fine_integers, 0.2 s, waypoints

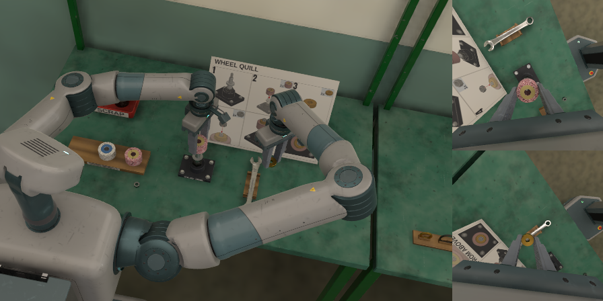R 519 -469 179, 0 0 -100, -67 75 -1, 32. L 550 -239 153, 0 0 -100, -93 36 0, 55. Base. Camera -379 -376 1442, 58 3 -81, 17 -98 8
51867,-46931,17884,-11178,29339,-82,3216,55020,-23928,15282,-17812,25868,62,5524,0,0,0

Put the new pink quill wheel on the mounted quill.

51907,-46936,17829,-11208,29381,-45,2233,55035,-23897,13806,-17804,25859,-40,4538,51,-30,4
